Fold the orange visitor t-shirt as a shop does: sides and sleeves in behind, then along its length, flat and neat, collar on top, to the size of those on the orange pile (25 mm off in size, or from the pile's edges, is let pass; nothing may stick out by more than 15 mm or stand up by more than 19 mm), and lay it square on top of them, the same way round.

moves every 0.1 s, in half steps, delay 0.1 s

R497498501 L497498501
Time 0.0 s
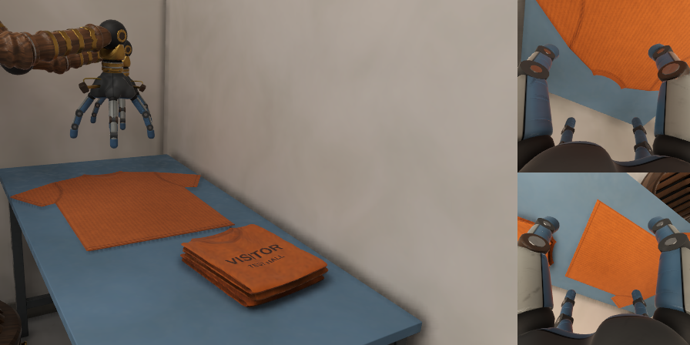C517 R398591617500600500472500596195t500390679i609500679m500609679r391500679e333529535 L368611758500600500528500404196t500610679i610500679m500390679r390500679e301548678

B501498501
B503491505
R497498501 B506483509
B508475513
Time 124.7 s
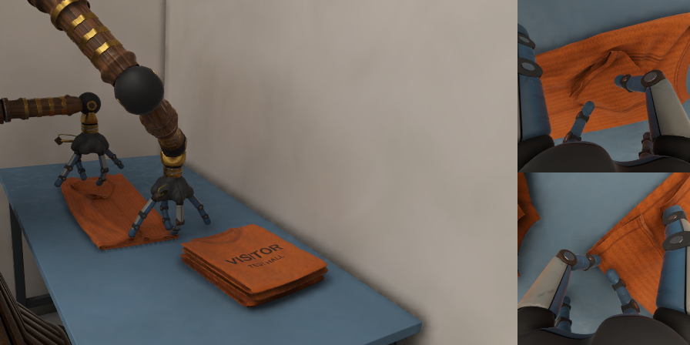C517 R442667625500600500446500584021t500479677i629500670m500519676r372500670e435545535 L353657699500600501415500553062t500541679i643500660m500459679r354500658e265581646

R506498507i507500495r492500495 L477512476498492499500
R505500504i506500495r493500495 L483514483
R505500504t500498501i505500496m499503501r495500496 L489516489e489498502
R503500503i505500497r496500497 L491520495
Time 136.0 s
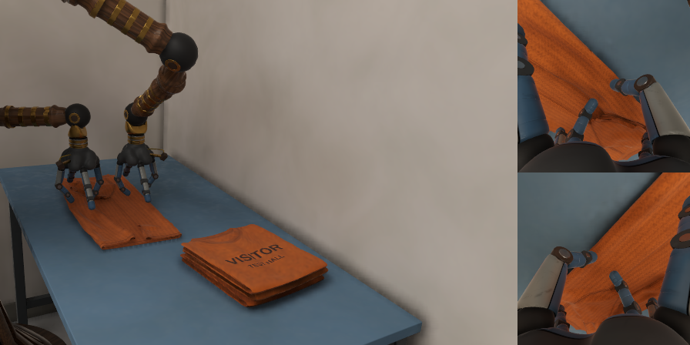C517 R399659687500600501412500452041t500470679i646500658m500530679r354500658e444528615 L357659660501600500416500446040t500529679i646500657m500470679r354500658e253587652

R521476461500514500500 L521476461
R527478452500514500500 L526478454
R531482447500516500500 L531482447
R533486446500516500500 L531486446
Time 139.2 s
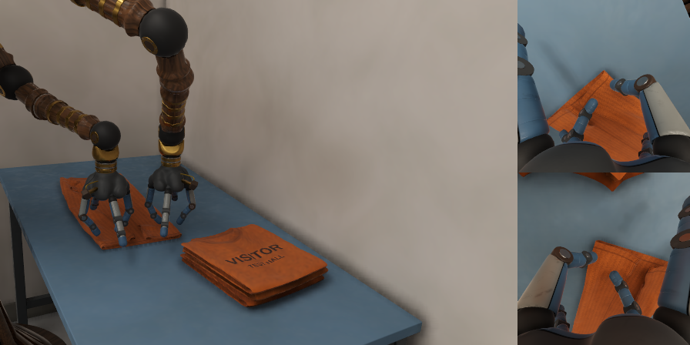C517 R440658622500600500400500495040t500470679i646500658m500530679r354500658e444512550 L399658595500600500416500446040t500529679i646500657m500470679r354500658e311564649

R501518492t500502500i500500499m500497500r500500499 L503516497t500498500i501500500m500502500r499500500
R501520492t500505498i499500501m500492497r501500501 L505520498t500495498i499500501m500507497r501500501
R501520492498500499500t500510495i496500503m500484492r504500503 L505522498t500489495i494500505m500515492r504500504
R499520491t500499501i504500497m500502501r496500496 L503520497500500500500t500499500i499500500m500502500r501500500
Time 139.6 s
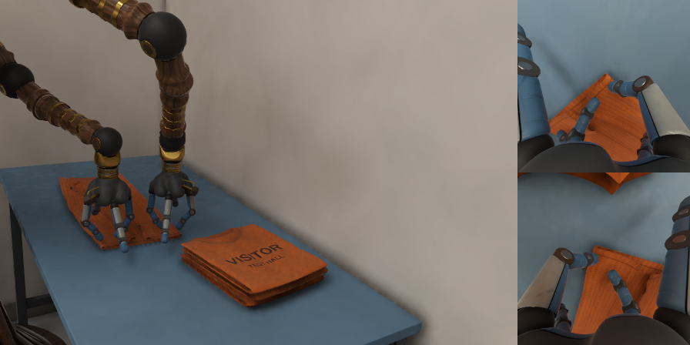C517 R441663620500600500400500495027t500476677i643500660m500522677r357500660e444515550 L400663595500600500416500446026t500523677i644500659m500477676r355500659e313562646

R501516492i503500497m500508504r497500497 L503516497t500506503i505500496m500492504r498500498
R500512494 L501514498i507500494
R498506495500502500500 L501506498
L498500499t500502501i504500496
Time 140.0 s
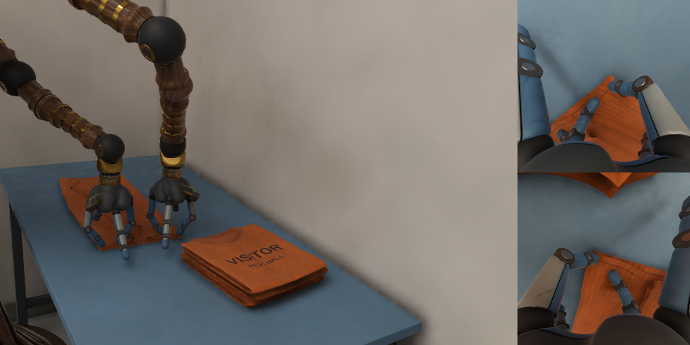C517 R442667619500600500400500495032t500474679i645500658m500525678r355500658e443517551 L401667594500600500416500446031t500525678i643500660m500475678r355500658e316560643

R498498499500500500500
Lt500502501m499498501
Li504500496
Rm500502500
R496502499 L497500501t500502501
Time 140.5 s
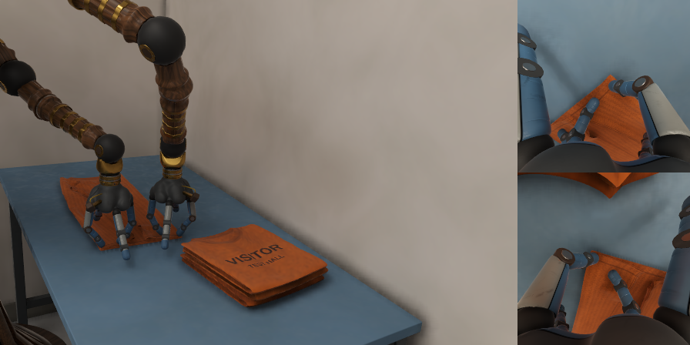C517 R442667619500600500400500495033t500473679i645500658m500526679r355500658e443517551 L402667594500600500416500446033t500526679i643500660m500474678r354500658e316559643

R496504499m500502501 L497502501m500498502
R497504501
R498504499
R498504499m500503502 Lt500502501
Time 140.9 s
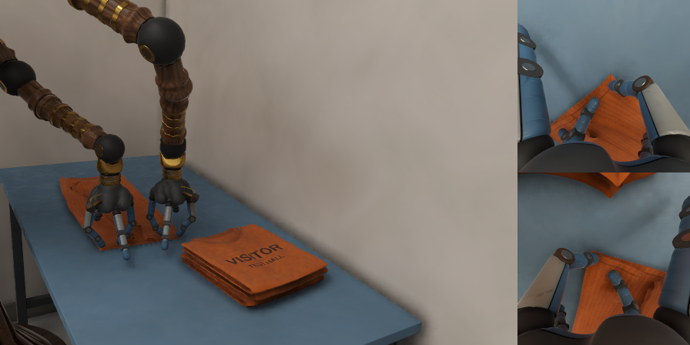C517 R442667619500600500400500495032t500474678i645500658m500526678r355500658e443518551 L402667594500600500416500446033t500526679i643500660m500474679r354500658e316559642

L496502499m500497501
Rt500499501
Rm500504502 Lm500496501
Lt500503501
hold
Rm500504503
L496502500
Rt500498501
Lm500496502
Rm499505503
hold
R496504499t500505500m500497501 Lt500496501i503500497m500503501
Rm500495500 L497502501t500495500m500504500
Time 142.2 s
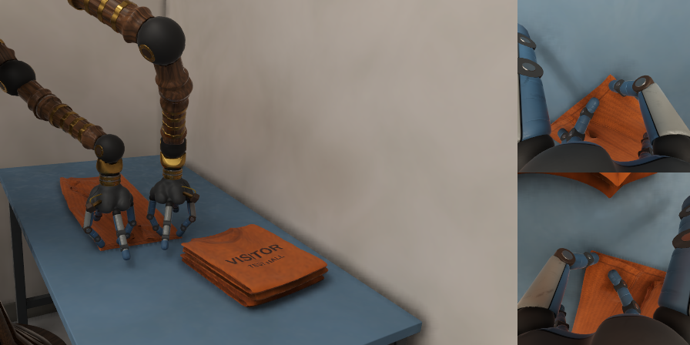C517 R442667619499600499400499495032t500474679i645500658m500526679r355500658e443517552 L402667594500600500416500446034t500527679i643500660m500474679r354500658e316559642

R494504498t500506500m500495500 L499502502t500495500m500505500
Rt500505500m500496500 Lt500494500m500505500
R494504500t500505500m500496501 L500502500t500495500m500505500
Rt500505500m500496501 Lt500495500m500505500
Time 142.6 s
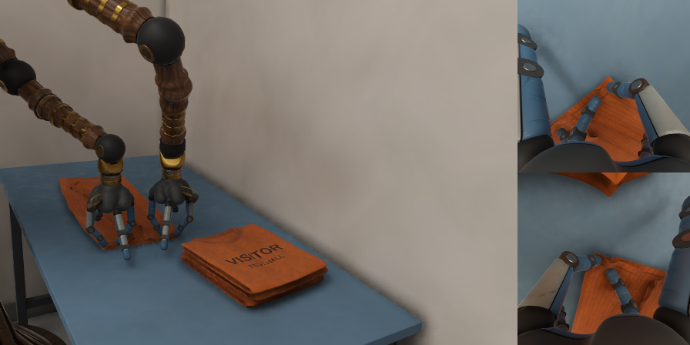C517 R441667619500600499400500495018t500481679i645500658m500519678r355500658e443518551 L402667595500600500416500446020t500519679i642500661m500479679r354500658e317559642

R496504499t500505500m500496501 L497502501t500495500m500505500
R496504499t500505500m499501501 L497502501t500495500m500505500
R496504499t500505500 L497502501t500495500m500506500
R494504498t500505500 L497502501t500495500m500506500
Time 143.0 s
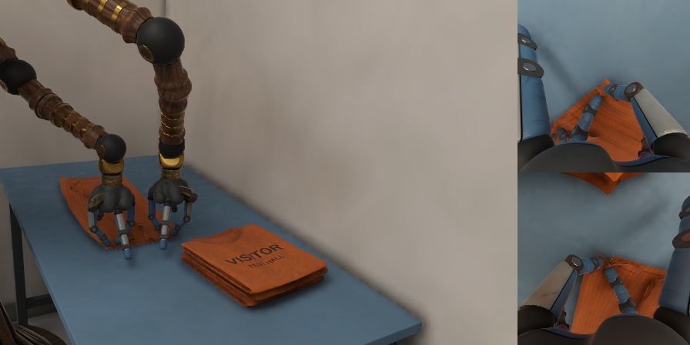C517 R441667619500600499400500495009t500487679i645500658m500515678r355500658e443518551 L403667595500600500416500446010t500513679i642500661m500484679r354500658e317558642

Rt500506500 L497502501t500494499m500507499
R494504500t500506500 L497504501t500494500m500507499
R494504500t500507501 Lt500495497m500508496
Rt500510493i498500502m500486493r502500502 L496502500t500482489i501500499m500525484r505500504
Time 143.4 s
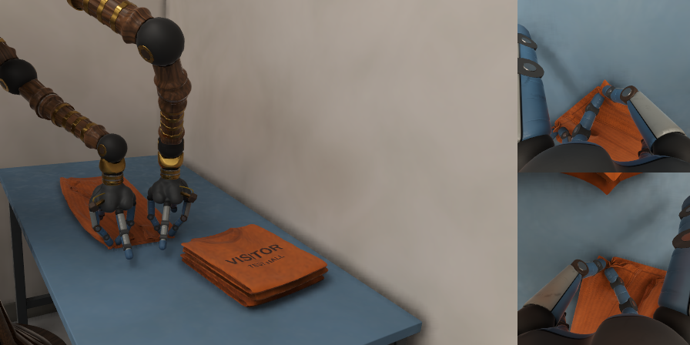C517 R440667619500600499400500495003t500494680i645500658m500516678r355500658e443518551 L404666595500600500416500446002t500509681i642500661m500488681r354500658e318558642

R494504498t500521484i493500506m500470481r507500506 Lt500471480i497500502m500540470r507500506
Rt500529475i492500506m499458468r508500506 Lt500467476i494500505m500545463r508500506
Rt500530477i492500506r508500506 Li493500505r508500506
Ri492500506r508500506 Li495500503m500544464r508500506
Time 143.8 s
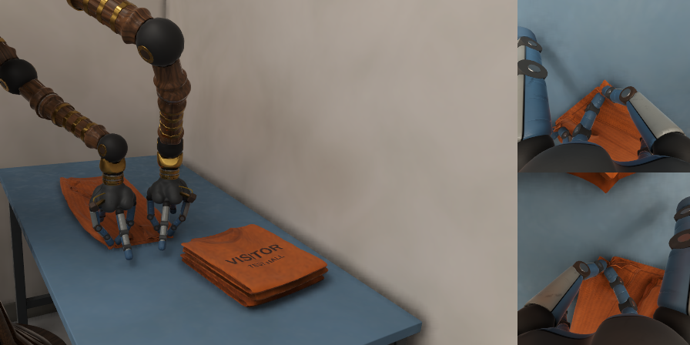C517 R440667619500600500400500495000t500495679i640500663m501513677r360500663e443518551 L404667595500600500416500446000t500509680i636500666m500490680r361500663e318558642

Ri492500505r508500505 Li496500503r508500505
Ri492500505r508500505 Li493500504r508500505
Ri492500505r508500505 Lr508500505
R498498499i492500505r508500505 L496500500i496500502r508500505
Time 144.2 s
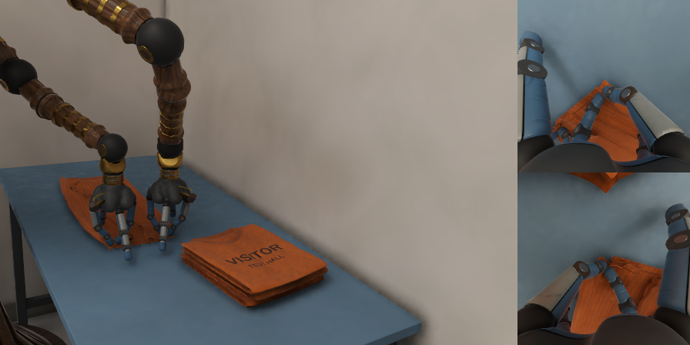C517 R440667619500600500400500495000t500495679i630500669m501513677r370500669e443518551 L404666595500600500416500446000t500509680i630500670m500490680r371500670e318558642

R498488499i491500505r509500505 L494490500502498501500i495500502r509500505
R498480499501498498500i492500504r508500504 L494482500i494500503
R496474500i494500503r506500503 L496478500i494500503r505500502
R495474502500498500500i496500502r504500502 L495478502i494500503r504500501
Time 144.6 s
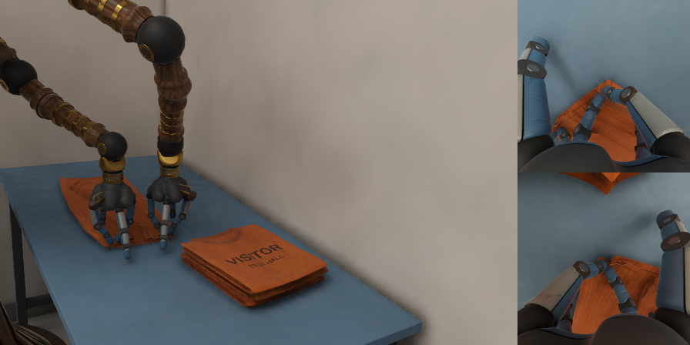C517 R440665618500600500400500495000t500495679i620500675m501513677r380500675e443516550 L403665595500600501416500445000t500509680i622500674m500490680r381500676e317559643

R495474502500498500500 L495476502r503500501
R495474502500496500500 L495474502
R495472502500496500500 L494472504
R493472506500494500500 L493472506
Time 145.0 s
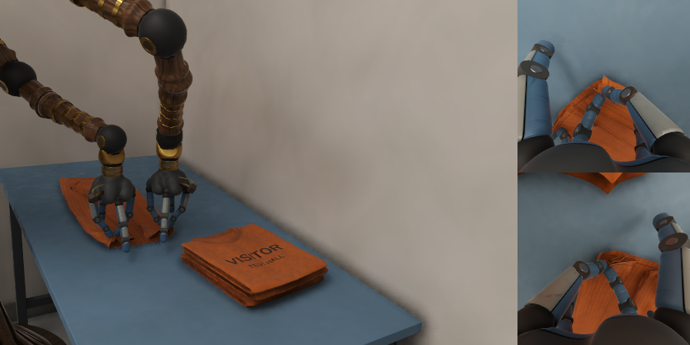C517 R439659619500600500400500492000t500495679i616500677m501513677r384500677e445511549 L403659596500600500416500445000t500509680i616500677m499490680r385500677e315561647

R493472508500494500500 L493472506
R493476506500496500500 L493478506
R496488500500498500500 L495488502
hold
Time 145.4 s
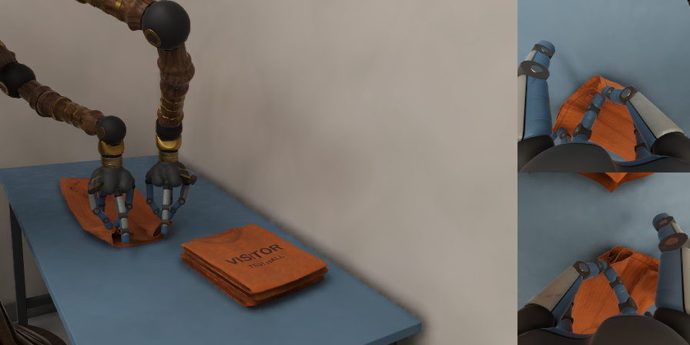C517 R439654621501600500401501489000t500495679i616500677m500513677r384500677e446508549 L402654597500600500416500445000t500509680i616500677m499490680r385500677e313562649

hold
hold
hold
R495480507500496500500 L492480503
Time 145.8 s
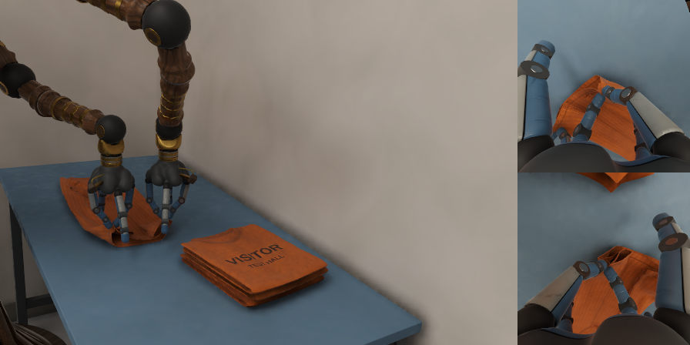C517 R438654620500600500401500489000t500495679i616500677m500513677r384500677e446508549 L402654597500600501416500445000t500509680i616500677m499490680r385500677e313562649

R493460512500492500500 L488462508498502499500
R492452516500492500500 L484454513
R488452519500492500500 L481454516
R487452523500492500500 L482454519
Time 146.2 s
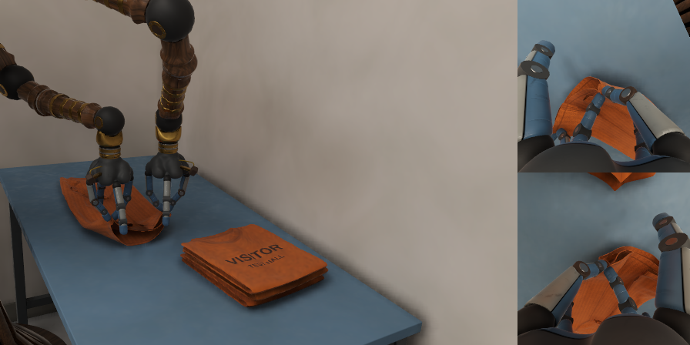C517 R437645624500600500401500484000t500495679i616500677m500513677r384500677e449501551 L400645600500600499416500446000t500509680i616500677m499490680r385500677e309566654

R487452523499492502500 L481454521
R484452524499492502500 L481452521
R480450529500492500500e510474512 L479450526
R476446534500492500500 L475446531
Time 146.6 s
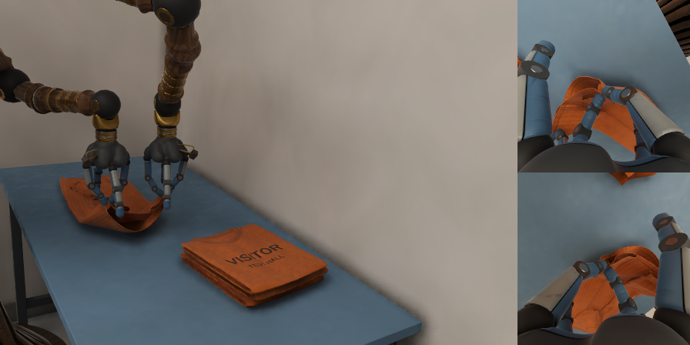C517 R435635629500600500403500477000t500495679i616500677m500513677r384500677e451494554 L396635604501600499416500446000t500509680i616500677m499490680r385500677e304569658

R475442538500492500500 L473442537
R471442542500492500500 L469444542e488506525
R470442546500492500500 L468444545
R469446548500492500500 L467446547
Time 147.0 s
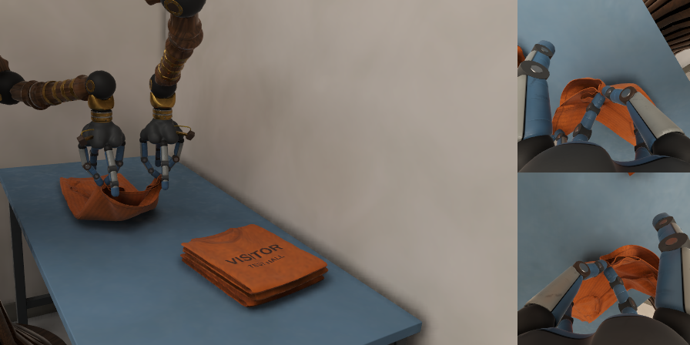C517 R430624637500600500404500472000t500495679i616500677m500513677r384500677e454489559 L391624612501600499416500446000t500509680i616500677m499490680r385500677e300571662

R468450550500494500500 L467450547
R466454549500494500500 L466454549
R467458547499494502500 L466458549e487504523
R472466541499494502500 L472466541e502492546
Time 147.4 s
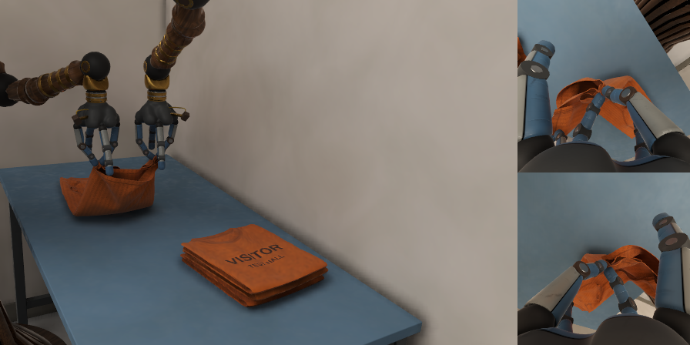C517 R423613648500600500406500467000t500495679i616500677m500513677r384500677e457485568 L384613623501600499416500446000t500509680i616500677m499490680r385500677e293574666

R476472534 L476474534e511480566
R480476531502498501500 L479478533e513476571
R476476536502496501500 L478478536e511474573
R468472544500496500500 L470472546e504472581
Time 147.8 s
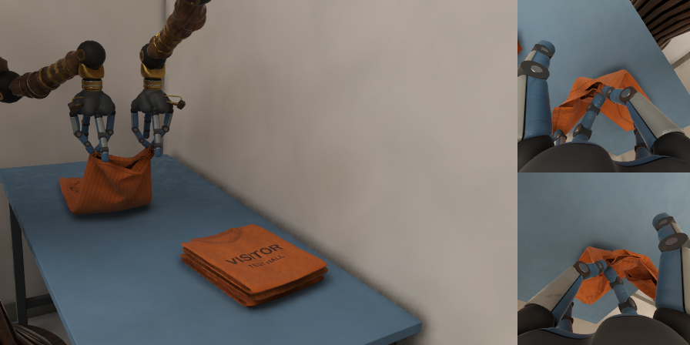C517 R418606657500600500407500464000t500495679i616500677m500513677r384500677e459483576 L379606631501600500416501446000t500509680i616500677m499490680r385500677e292572679

R465470553500496500500 L464470555e494470583
R464474555500496500500 L463476559e489474575
R465478553500496500500 L464480555e485476567
R466480551500496500500 L466482551e485472567
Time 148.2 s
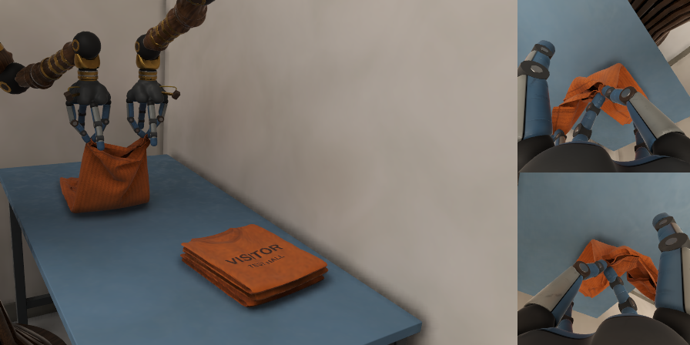C517 R411600669499600500408499461000t500495679i616500677m500513677r384500677e460483592 L371600644501600500416501446000t500509680i616500677m499490680r385500677e288566699

R466482549 L467482552e487464574
R464484549502498501500 L467484552e485456578
R466488549502496501500 L467486552e483450579
R468490550 L467490552e480446580
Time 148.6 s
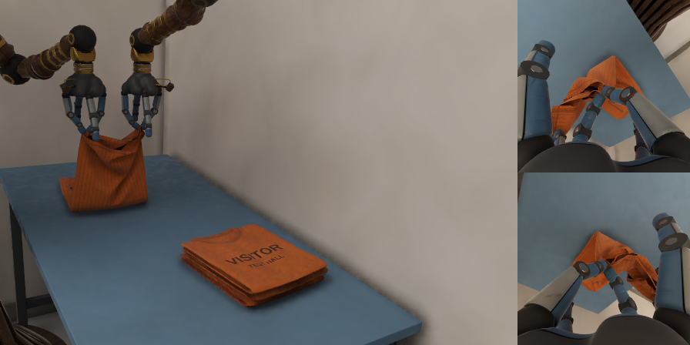C517 R403596681499600500409499459000t500495679i616500677m500513677r384500677e459484605 L364596655501600500416501446000t500509680i616500677m499490680r385500677e283558716

R472494539 L471494542e484454565
R484496520501500498500 L483498521e494474532
L495498502
hold
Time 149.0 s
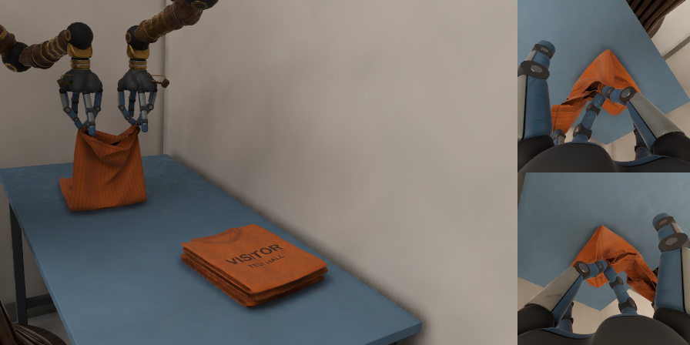C517 R399596688500600500409500458000t500495679i616500677m500513677r384500677e458485611 L360596663501600500416500446000t500509680i616500677m499490680r385500677e280552724

hold
R496498499
hold
R494498504 L494498504
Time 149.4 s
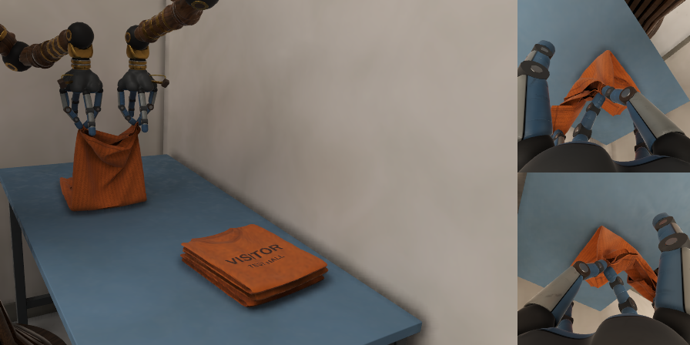C517 R400595687500600501409500458000t500495679i616500677m500513677r384500677e458485611 L360596662500600500416500446000t500509680i616500677m499490680r385500677e281552724

hold
R496498499
hold
L498500499
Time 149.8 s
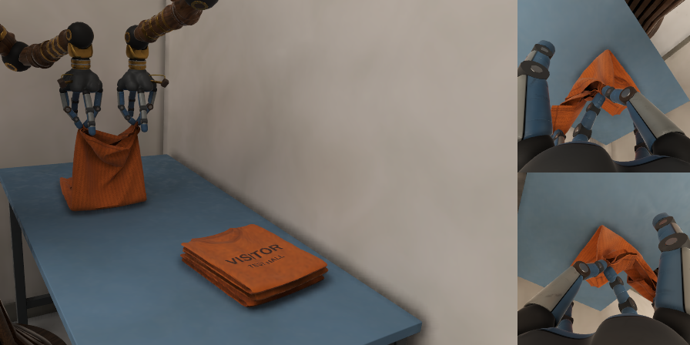C517 R399595688500600500409500458000t500495679i616500677m500513677r384500677e458485612 L360595663500600500416500446000t500509680i616500677m499490680r385500677e280552724

hold
hold
hold
L496498499
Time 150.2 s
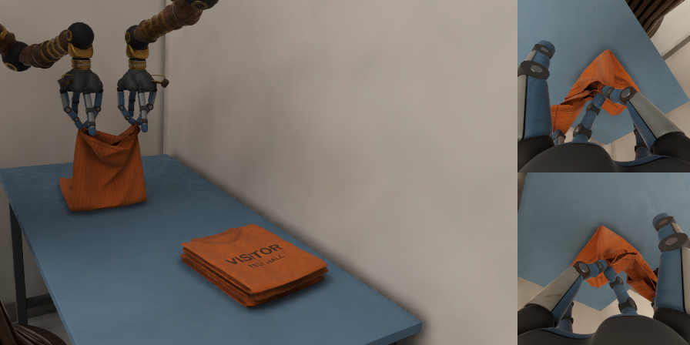C517 R399595688500600500409500458000t500495679i616500677m500513677r384500677e458485612 L360596663500600500416500446000t500509680i616500677m499490680r385500677e280552724

hold
hold
hold
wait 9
R484500520500498500500 L484500520e488482525
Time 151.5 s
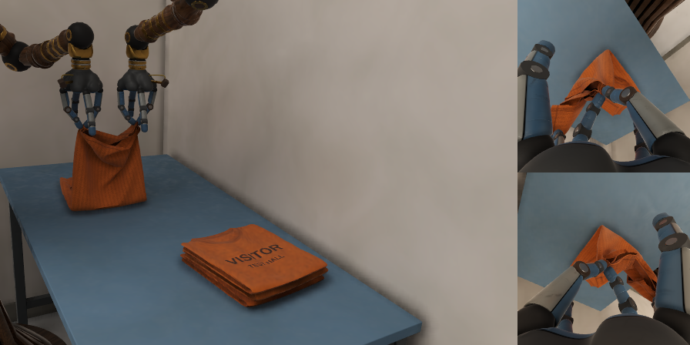C517 R399595688500600500409500458000t500495679i616500677m500513677r384500677e458485612 L360596663500600500416500446000t500509680i616500677m499490680r385500677e280552724

R472502539 L472502541e473464549
R469504548498498499500 L466504549500498500500e466454556
R469504548498496499500 L466504549e467452554
R470506546 L468506545e467450552
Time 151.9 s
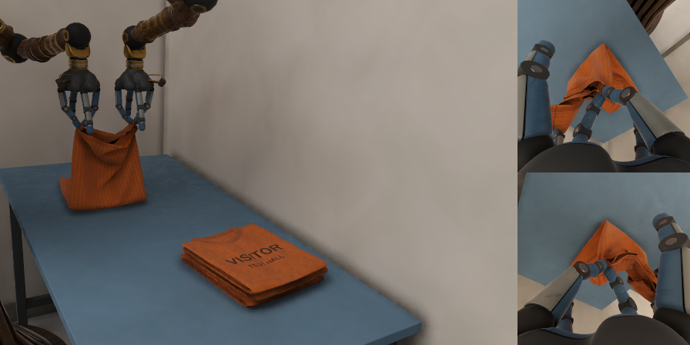C517 R394596696500600499410500457000t500495679i616500677m500513677r384500677e456487620 L355597671500600500416500446000t500509680i616500677m499490680r385500677e275545733

R470508544503498499500 L470510544e465452547
R473510543503498499500 L470510544e459468536
R471514542 L468512544e451486522
R470520544500496500500 L468518545e447494516
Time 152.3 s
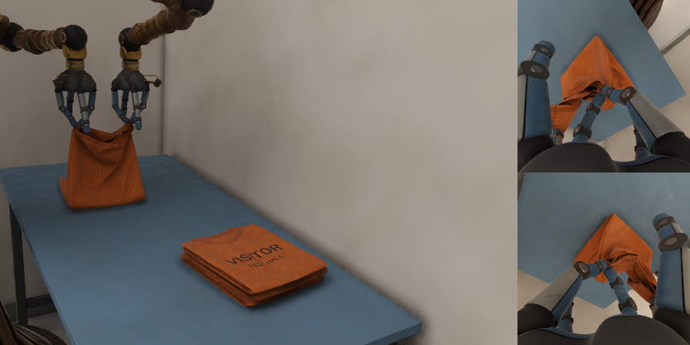C517 R389599707500600500411500455000t500495679i616500677m500513677r384500677e452490632 L349599682500600500416500446000t500509680i616500677m499490680r385500677e267536743

R469524548 L469526548
R469532548 L469534548
R470536544503498499500 L471536547
R474538541503496499500 L473538543
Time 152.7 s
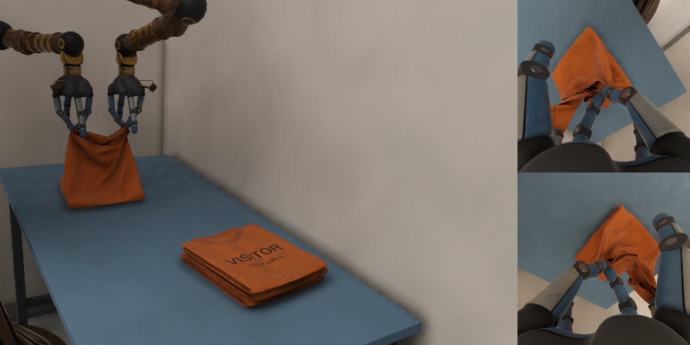C517 R382606717500600499412500453000t500495679i616500677m500513677r384500677e446496643 L342606693500600500416500446000t500509680i616500677m499490680r385500677e254536745

R474540539 L474540539
R477540538502498501500 L475540538
R478540535e467526537 L476540536e460510493
R479542533503498499500 L478542535e463514490
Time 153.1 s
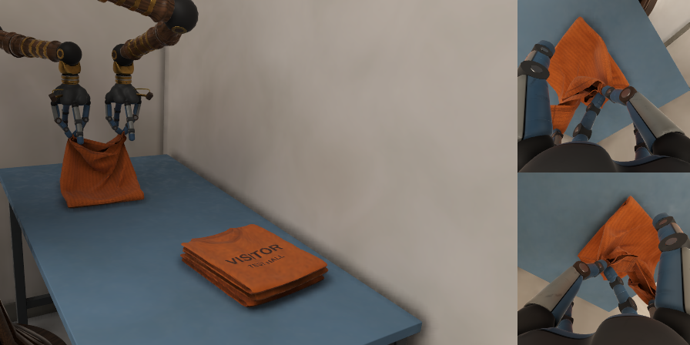C517 R377615727500600499412499452000t500495679i616500677m500513677r384500677e439503652 L337615702500600500416500446000t500509680i616500677m499490680r385500677e244536746

R480544531503496499500 L477546532
R480546529 L480546529
R483546528502498501500 L481546527
R484544524 L484544526
